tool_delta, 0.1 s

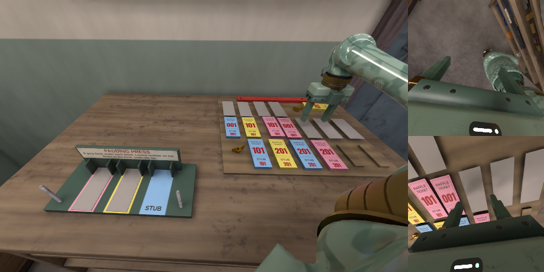R 394 317 457, 0 100 -1, 100 0 -3, 62. L -435 326 -176, 0 100 0, 80 0 60, 110. Base. Head -37 41. Camera 385, 0 66 75, 100 0 0

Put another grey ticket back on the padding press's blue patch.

R500501501500500500500 L500500500 B500500500
